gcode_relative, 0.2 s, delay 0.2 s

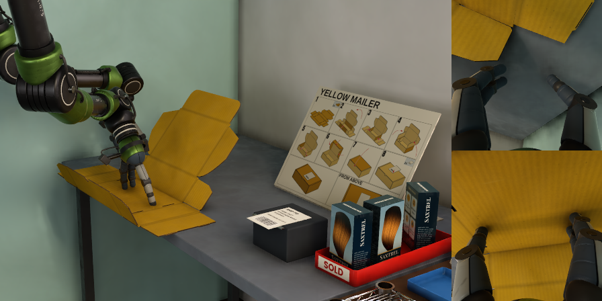R 446 10 817, 18 1 -98, 5 100 2, 126, tips 0 -75 145, 12 75 146, -12 74 146. L 561 299 838, 17 -11 -98, -26 95 -15, 65, tips 0 42 146, 12 -41 146, -12 -40 146. Base. Camera -318 -1533 1398, 54 80 -27, 83 -56 0

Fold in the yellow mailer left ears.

T1 G91 G1 X0.0 Y0.0 Z0.0 A0.0 B0.0 C0.0 S118.1
T1 M100 (index) 0.0 -1.1 -0.2
T2 G91 G1 X-15.0 Y-5.8 Z10.6 A-1.2 B1.4 C-0.3 S65.3
